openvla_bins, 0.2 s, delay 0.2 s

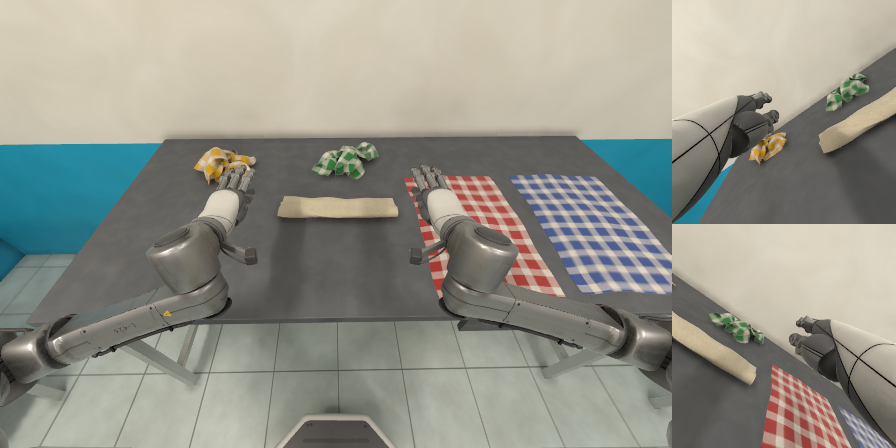R 192 -17 621, -3 20 98, -2 -98 20, 39, tips 31 105 101, 29 155 105, 5 166 110, -19 156 106. L -204 -14 619, 2 21 98, 0 98 -21, 40, tips 30 -104 101, 29 -155 104, 5 -165 110, -19 -156 105. Base. Head 0 48. Camera 1387, 0 -67 -74

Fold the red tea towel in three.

128 128 128 128 128 129 96 128 128 128 128 128 128 128 128 128 128 128 128 128 128 128 128 128 128 96 128 128 128 128 128 128 128 128 128 128 128 128 128 128 128 128 128
